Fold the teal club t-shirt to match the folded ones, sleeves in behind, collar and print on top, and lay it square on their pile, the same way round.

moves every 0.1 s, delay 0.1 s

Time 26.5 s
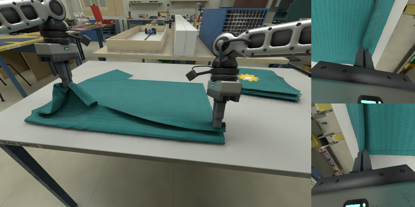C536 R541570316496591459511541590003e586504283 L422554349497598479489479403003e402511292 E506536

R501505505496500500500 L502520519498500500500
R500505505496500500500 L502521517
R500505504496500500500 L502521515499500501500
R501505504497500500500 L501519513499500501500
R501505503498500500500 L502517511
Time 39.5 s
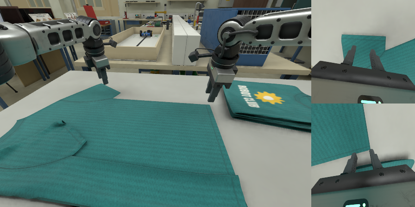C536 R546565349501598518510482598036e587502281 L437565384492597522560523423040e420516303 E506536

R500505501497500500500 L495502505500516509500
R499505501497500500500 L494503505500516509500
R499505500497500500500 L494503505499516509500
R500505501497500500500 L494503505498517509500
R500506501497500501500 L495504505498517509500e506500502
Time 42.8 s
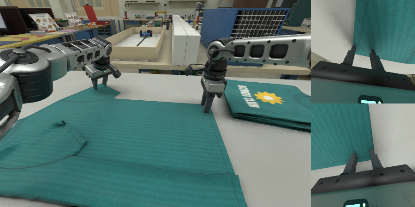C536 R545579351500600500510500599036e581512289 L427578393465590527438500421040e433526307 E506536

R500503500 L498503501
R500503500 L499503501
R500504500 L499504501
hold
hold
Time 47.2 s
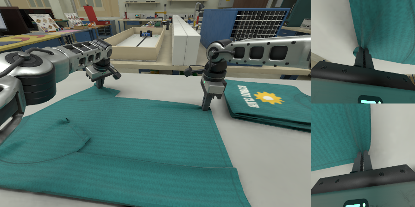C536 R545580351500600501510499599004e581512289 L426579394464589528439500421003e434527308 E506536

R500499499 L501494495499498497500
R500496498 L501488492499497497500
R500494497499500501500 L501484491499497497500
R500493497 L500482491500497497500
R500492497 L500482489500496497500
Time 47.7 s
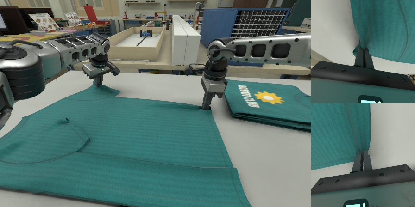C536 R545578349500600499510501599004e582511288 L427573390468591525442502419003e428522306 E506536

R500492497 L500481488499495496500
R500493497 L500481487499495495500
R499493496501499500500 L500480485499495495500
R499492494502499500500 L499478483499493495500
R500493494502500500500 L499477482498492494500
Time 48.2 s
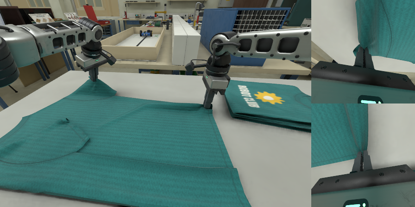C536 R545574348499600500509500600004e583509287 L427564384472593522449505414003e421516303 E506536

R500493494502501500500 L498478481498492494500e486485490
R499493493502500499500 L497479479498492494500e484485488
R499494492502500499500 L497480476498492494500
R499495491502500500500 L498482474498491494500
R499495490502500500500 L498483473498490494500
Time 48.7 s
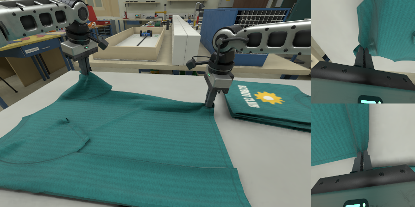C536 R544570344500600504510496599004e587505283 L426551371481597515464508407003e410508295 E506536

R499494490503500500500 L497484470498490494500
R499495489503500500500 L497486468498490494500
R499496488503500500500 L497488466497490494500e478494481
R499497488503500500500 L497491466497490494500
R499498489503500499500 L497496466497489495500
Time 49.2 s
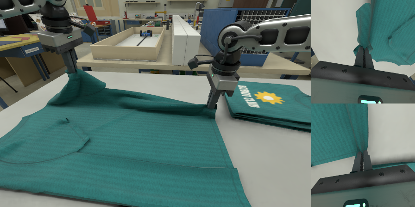C536 R544567338500600509509491599004e591502279 L424544356488599510481508402003e400505288 E506536

R499499489502500499500 L497501466497489496500
R499501489502500500500 L497505466498490496500
R499502489502500500500e506495493 L497508467498490496500
R499503489502500500500e504495494 L497510468498490496500
R499504490502500500500 L497512469498490497500
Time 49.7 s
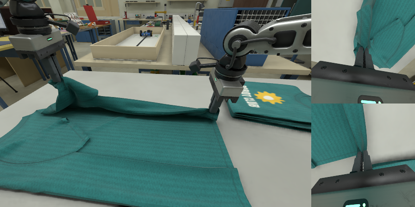C536 R543567332501599514509486599004e594500275 L423544338495600505501505400003e387508277 E506536

R499504491503500500500 L497514471498490497500
R499504492 L498514474498490498500
R499505492501500500500 L498516476498491498500
R500506493 L498518477499492499500
R500506494501500499500 L498520479499492499500e489510483
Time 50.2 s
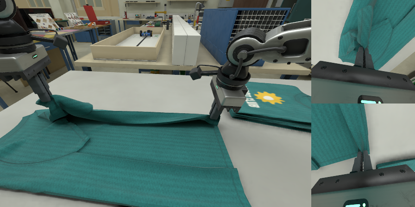C536 R543570327501598517509482598004e597499273 L421552322499600502520502402003e378515267 E506536

R499506494 L499521481499492499500
R499506495501500500500 L499520483499493499500
R500506495 L498521485499494499500
R500505496 L498520487500494500500
R500505496 L499519488500494500500
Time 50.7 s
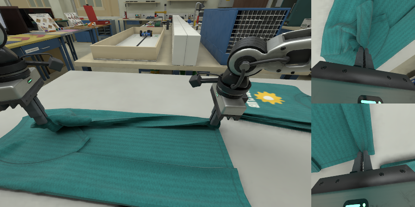C536 R543573324501598519509481598004e598500272 L421563312501600500533500406003e373522259 E506536

R500505497 L499518490500494500500
R500505497 L499517491500494500500
R499505498 L499516493500495500500
R499504498 L500514494500496500500
R500502499 L500509497
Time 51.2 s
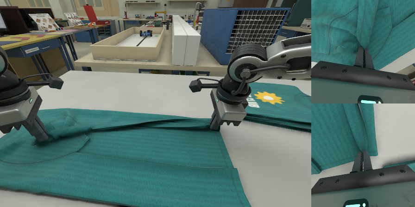C536 R542575322501598519509481598004e598501272 L420573307501600501543500410003e371527254 E506536

hold
hold
hold
R500500500
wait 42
L499492503499501500500
L499484506499502500500
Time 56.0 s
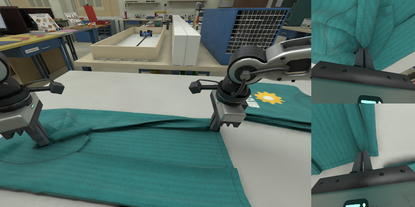C536 R542576322501598519509481598004e598501272 L420575306501600501544500410003e371528253 E506536

L500478509500503500500
L500477510500504501500
L499475512500505501500
L499475515500505501500
L500474518500506501500e509482514
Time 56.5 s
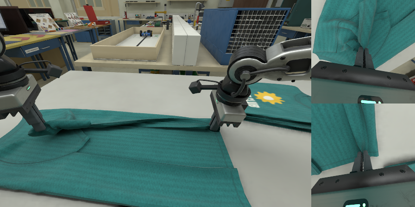C536 R542576322501598519509481598004e598501272 L420564311500600500538500408003e373523258 E506536

L500474520501508502500e511480515
L500473523502509502500
L501474525502509502500
L501477527501509503500
L501480529501509503500
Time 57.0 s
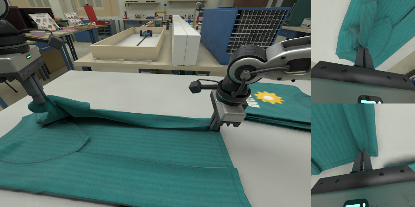C536 R542576322501598519509481598004e598501272 L420549322497600502524502403003e379513267 E506536

L501483530502510504500
L501484531502511505500
L501486531502512505500
L501488531502512505500e520487516
L501491530502511505500
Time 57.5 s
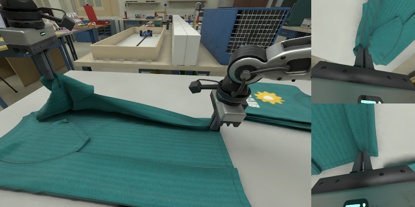C536 R542576322501598519509481598004e598501272 L420540339490599505505505400003e389506278 E506536

L502494529502510504500
L502499528503509504500
L502501527504508504500
L502503525503507504500
L502505522503506504500
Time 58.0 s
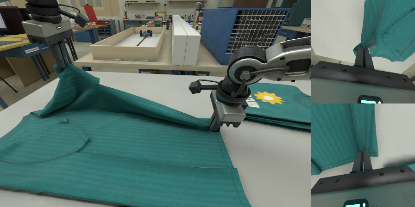C536 R542576322501598519509481598004e598501272 L421538354484598511486509401003e399503286 E506536

L502506520503505504500
L502505516502504503500
L501503510501503502500
L500501503
L500500500501500500500
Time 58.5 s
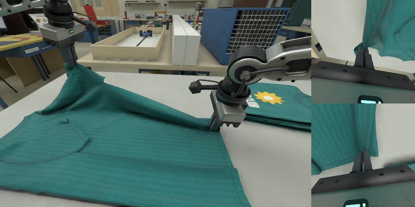C536 R542576322501598519509481598004e598501272 L422540364479597516477511403003e405504291 E506536

hold
hold
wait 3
L499499499
hold
hold
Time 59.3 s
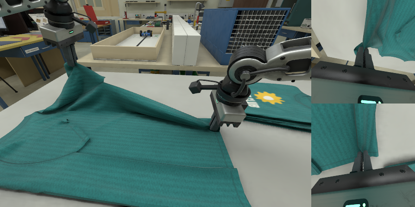C536 R542576322501598519509481598004e598501272 L422540364479596517477512403003e405504291 E506536

hold
hold
L501503505500502501500
L503506510501503503500e508498504
L504508513501503505500
L505509514502504505500
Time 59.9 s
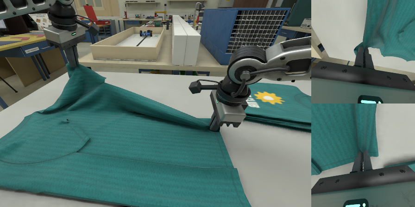C536 R542576322501598519509481598004e598501272 L423542366477596518474511404003e406504292 E506536

L505512516502505506500
L505513517502506507500
L506514518502506507500
L505516518502506507500
L505517518502506506500
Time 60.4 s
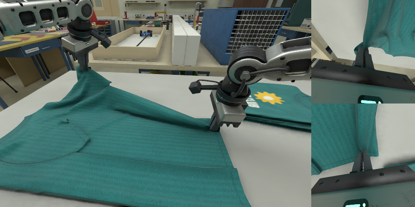C536 R542576322501598519509481598004e598501272 L426549375468592523463511408003e413507297 E506536

L506518518502506505500
L505519516502505504500
L505519515501505504500
L504518514501505504500
L504517512501505504500
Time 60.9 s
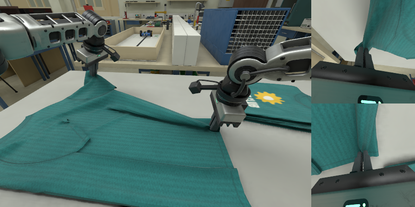C536 R542576322501598519509481598004e598501272 L428560385462588529453509412003e422514302 E506536

L503515510501504503500
L503512508501503502500
L502507504501502501500
L500502501
hold
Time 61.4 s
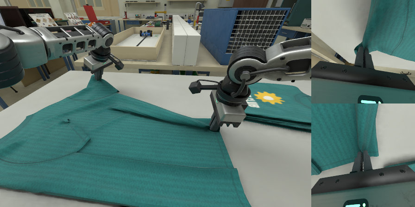C536 R542576322501598519509481598004e598501272 L430565388460586532448508415003e424517304 E506536

hold
hold
L500493498499499501500
L500487495499498502500
L500483493499497503500e505488498
L499482492499496503500
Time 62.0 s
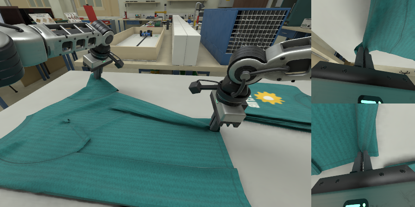C536 R542576322501598519509481598004e598501272 L430562387459586531449507414003e424516304 E506536

L500481491499495503500
L500482489498495503500
L499481487498495503500
L498481485499495503500
L498481483499494504500
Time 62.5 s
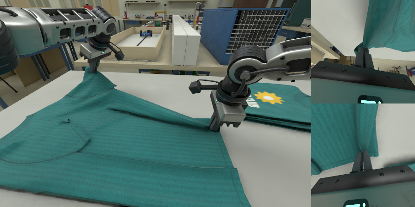C536 R542576322501598519509481598004e598501272 L429551381451584525458502409003e426508302 E506536

L498481480499493504500
L499482477500493504500
L498483475500492503500
L497486473500491503500e491486491
L497488471500491503500e490487490
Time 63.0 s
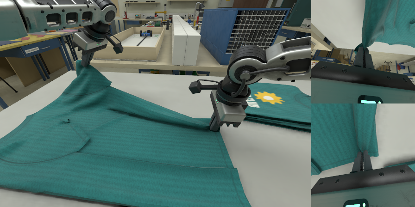C536 R542576322501598519509481598004e598501272 L428542371443580518468499405003e423503299 E506536

L497491469500491503500e488489490
L497493468500491502500e487491490
L496494467501491502500e488487487
L496496466501490501500e488486486
L497500466502491499500e483491485
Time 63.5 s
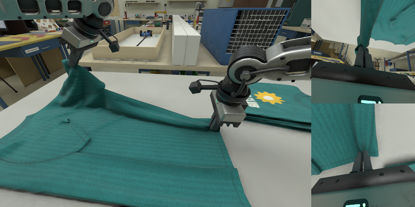C536 R542576322501598519509481598004e598501272 L427537354437577510484500401003e416496292 E506536

L497504466503493497500e479492483
L496508466504494495500e478491480
L496510467504493495500e478495481
L496512468503493495500e478502484
L496514471502494495500e479505486
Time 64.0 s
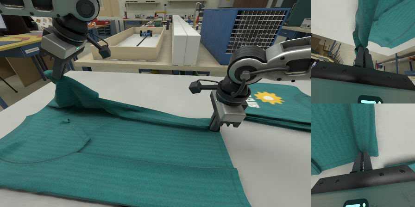C536 R542576322501598519509481598004e598501272 L425540333441580506500507400003e402492281 E506536

L497516472501494494500
L497519474500494494500
L497521476500494494500
L497522478500494494500
L497522481499494494500
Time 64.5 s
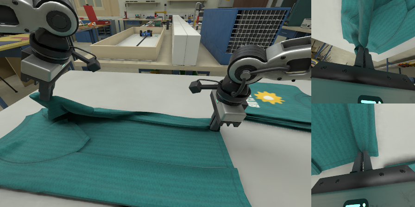C536 R542576322501598519509481598004e598501272 L423549320448586502510509401003e394496276 E506536

L497522484498495494500
L498522486498495494500
L498521487499495494500
L498520489499496494500
L498519491499496494500
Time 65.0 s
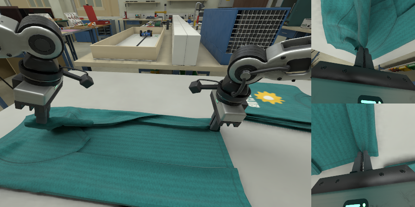C536 R542576322501598519509481598004e598501272 L422561311458591496521505402003e386504272 E506536

L498518492499497495500
L498517493500498495500
L499516494500499495500
L499514495500499496500
L500508497
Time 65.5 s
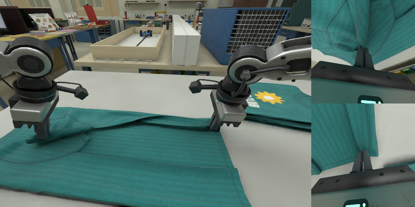C536 R542576322501598519509481598004e598501272 L421571307468594493526502403003e380511268 E506536

hold
hold
hold
R500500500500500500540 L500500500500500500540
R500500500500500500540 L500500500500500500540
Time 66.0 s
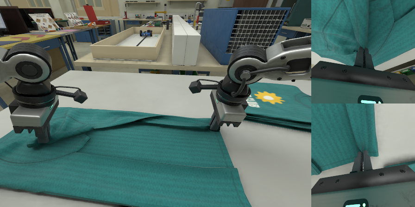C536 R542576322501598519509481598007e598501272 L421573306470595493526502403003e379512268 E506536

R500500500500500500524 L500500500500500500540
L500500500500500500512
hold
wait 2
R500499500 L500499500500499499500
R500498500 L500499500500498499500
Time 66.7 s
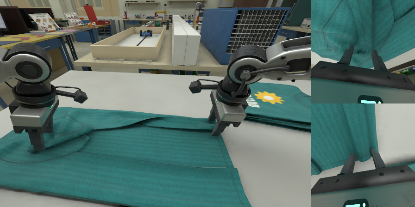C536 R542576322501598519509481598046e598501272 L421573306470595493526502403051e379512268 E506536

R500498500499500500500 L500499500501498498500
R500498500 L500499500501498498500
R500497500498500500500 L500498500501498498500
R500496500498501500500 L500498501501498498500
R500497500498501500500 L500498501502496498500
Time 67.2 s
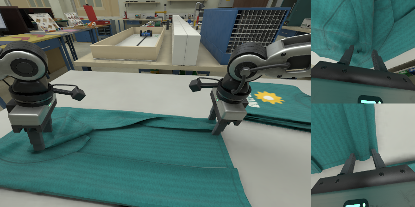C536 R542575322501599517509483598046e598501272 L421572306473596493529502404051e378513266 E506536

R499497500497500500500 L500498501502494498500
R499496499496500500500 L501497501502491497500
R499495500496500500500 L501496502503487497500
R499495500496500501500 L501494503504485497500
R499495500495500501500 L501494505504485497500
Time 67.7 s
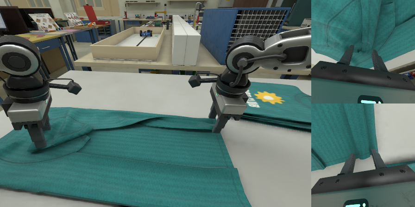C536 R542572322501599511510489599046e597500273 L421570307478597494543504410051e377514264 E506536

R498495501495500500500 L502494507503485497500
R497495501495500500500 L502493508503484497500e501495500
R497495501495500501500 L502494508504483497500e501495499
R498495501495500501500 L502494508504483497500
R497497501495500500500 L501496509504484497500
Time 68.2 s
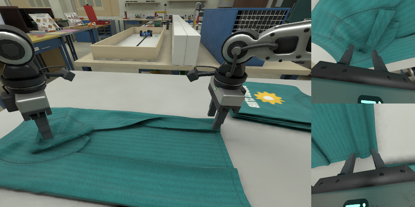C536 R541570322500600502510498599046e595501275 L422567311486599496568507427051e377513264 E506536

R497497501495500500500 L501497509504483497500
R497498501495500501500 L501499508503482497500
R497499501496500501500 L502500508502482498500
R496499502496500500500 L502500508501482499500
R496499502496500500500 L501500508501482499500
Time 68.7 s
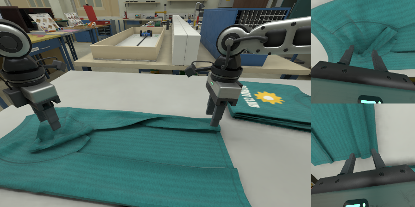C536 R539568323499600493510507599046e592502278 L423566315492600498589506454051e377513264 E506536

R496499501496500500500 L500501508502482498500
R496499501496500501500 L501500508502482498500
R496499502496500501500 L501500508501483499500
R496500501496500500500 L501501508501484499500
R496500501496500500500e492499504 L500501507501484498500
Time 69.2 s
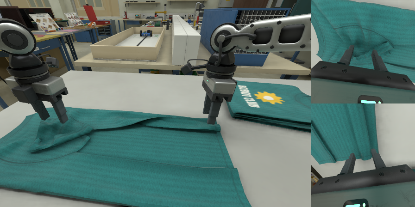C536 R537568324498599485510515598046e588503281 L423566320495600498599505486051e379512266 E506536

R496499501497500500500 L500501507501484498500
R496499501497500500500 L501501507501485499500
R496499501497500501500 L501501507501486499500
R496500501497500501500 L501501507501487499500
R496500502497500500500 L501501506501488499500
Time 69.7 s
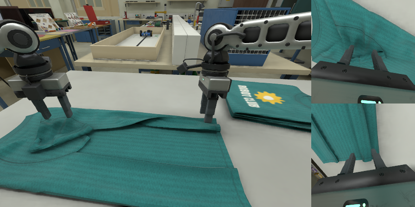C536 R535567324498598479510521597046e585503283 L423566323498600499599502516051e379512268 E506536

R496500501497500500500 L500501506501489499500
R496500501498500500500 L500501506501490499500
R497500501498500500500 L500501505501491499500
R498500501498500500500 L500501504501492499500
L500500503500495500500
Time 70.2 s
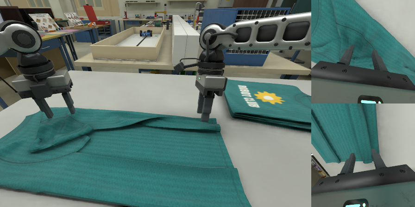C536 R533567325498597474510526596046e581504286 L424567327500600500594500535051e380512269 E506536

hold
R500500500
hold
R500500500500500500531
R500500501500503500500
R499500502501507499500 L500500499
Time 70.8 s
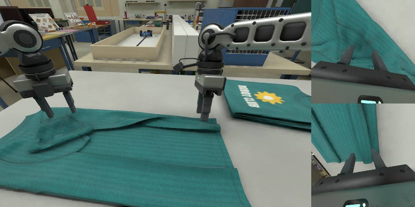C536 R533567325498596473510527596061e581505286 L424567327500600500592500539051e381512269 E506536

R499500502502510498500 L500501499500499500500
R499500502502511497500
R499500502502512497500 L500500499
R498500502502512498500 L500500499500499500500
R498500503502513498500 L500500498
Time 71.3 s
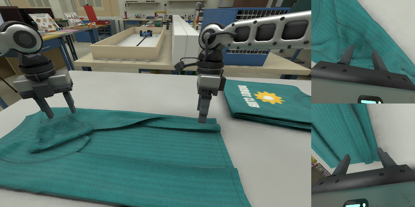C536 R532567326497597477530523593077e581503285 L424567327500600500592500540051e380512269 E506536

R499500503502514497500 L500501498500499500500
R499500503502515496500 L500501498500499500500
R499500503503516496500 L501501498500499500500
R498501503503517497500e497491497 L501501498500499500500
R498501503503517497500 L501502498500499500500
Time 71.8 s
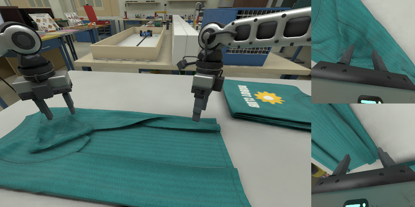C536 R531567328497598482556517581077e580500284 L424568326500600500591500542051e380513269 E506536

R498500503503517496500 L500502498500498500500
R499501503503518496500 L500502498
R499501504503518497500 L501501497500499500500
R498501504503518497500 L501502497500499500500
R498502504503518498500 L501502497500498500500e497507499
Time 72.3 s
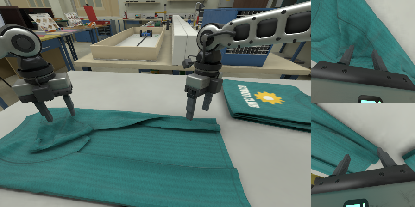C536 R531568329498599488579509561077e578498283 L424569325500600500590500544051e379513268 E506536

R498503503503517498500 L501503496
R498504503503517499500 L501503495500498500500
R498504504503517499500 L501503495
R499505504503517499500e501504502 L501503495500499500500
R498506503503516499500 L501503495500498500500
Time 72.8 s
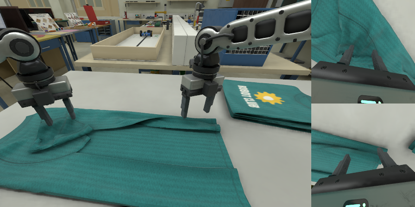C536 R529570331498600494595504532077e577496283 L425570323500600500588500547051e378516267 E506536

R499507503502516499500 L501503496
R499505502502515498500 L501504496500499500500
R499505502502514499500e500501501 L501505497500499500500
R499505501502512499500e504506502 L501504498500499500500
R500506501501508499500 L501504498
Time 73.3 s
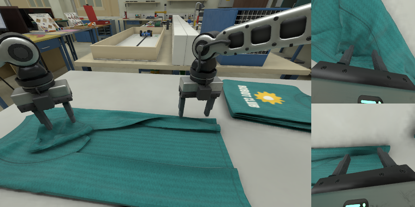C536 R529573333499600499600501504077e576496283 L425572320500600500587500549051e377517266 E506536

R501505500501504500500 L501505499
R500504500500503500500 L501505499
R500505500500503500500 L501504499
R500505500500502500500 L500505499
R500504500500502500500 L500505499
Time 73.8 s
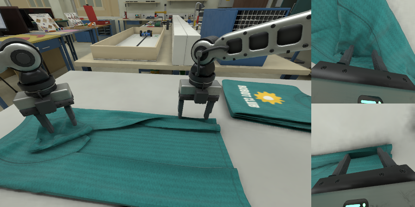C536 R529576333500600500600500493077e577498284 L426575320500600500587500550051e377518266 E506536

R500504500500502500500 L500504499
R500503500 L500504500
R500502500500501500500
hold
R500500500
